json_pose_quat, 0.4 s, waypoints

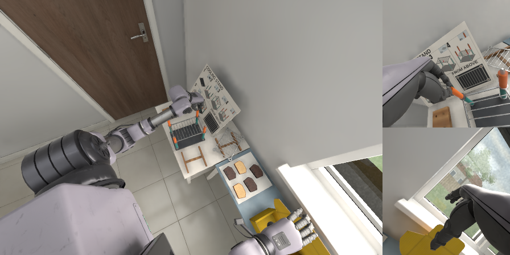R 427 -210 1128, 62 -24 -74, 75 -7 65, 96, tips 15 -12 123, 26 105 124, 5 106 125, -16 106 122, -40 102 103. L 494 415 1005, 4 -1 -100, -100 0 -4, 0, tips 14 -37 124, 21 -54 125, 5 -45 64, -12 -43 56, -28 -40 52. Base. Head 55 65. Camera 195 51 1722, 24 35 -90, 82 -57 0
{"right": {"position": [0.427, -0.210, 1.128], "rotation": [0.314, 0.710, 0.606, 0.171], "gripper": 0.096, "thumb": [0.015, -0.012, 0.123], "index": [0.026, 0.105, 0.124], "middle": [0.005, 0.106, 0.125], "ring": [-0.016, 0.106, 0.122], "little": [-0.040, 0.102, 0.103]}, "left": {"position": [0.494, 0.415, 1.005], "rotation": [0.011, -0.706, 0.708, -0.018], "gripper": 0.000, "thumb": [0.014, -0.037, 0.124], "index": [0.021, -0.054, 0.125], "middle": [0.005, -0.045, 0.064], "ring": [-0.012, -0.043, 0.056], "little": [-0.028, -0.040, 0.052]}, "base": [0.000, 0.000, 0.000], "head": [0.966, 1.127]}

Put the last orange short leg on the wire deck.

{"right": {"position": [0.427, -0.211, 1.128]}, "left": {"position": [0.488, 0.413, 0.982], "rotation": [0.008, -0.707, 0.707, -0.016], "thumb": [0.017, -0.045, 0.121], "index": [0.020, -0.046, 0.122], "middle": [0.005, -0.045, 0.063], "ring": [-0.012, -0.042, 0.057], "little": [-0.028, -0.040, 0.051]}, "head": [0.963, 1.127]}
